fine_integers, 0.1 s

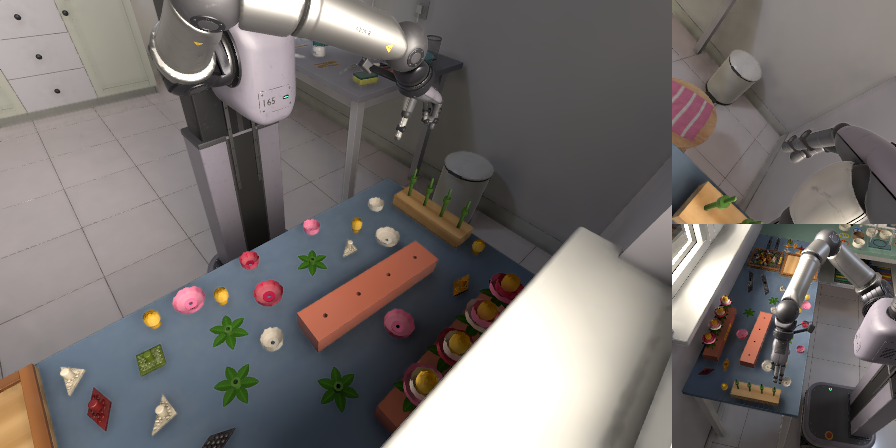R 388 166 215, 0 0 -100, 7 100 0, 81, tips 13 -11 103, 20 89 104, 5 90 105, -9 34 56. Base. Camera 728 -404 549, -49 52 -70, 68 73 6
38846,16592,21453,-1085,-31390,-3,8060,1262,-1060,10321,1985,8891,10431,526,8960,10529,-865,3368,5562,0,0,0

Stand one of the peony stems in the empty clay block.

38864,16463,21469,-1086,-31397,-49,8060,1251,-1032,10330,1989,8895,10429,479,8961,10529,-865,3368,5552,1144,2819,-181
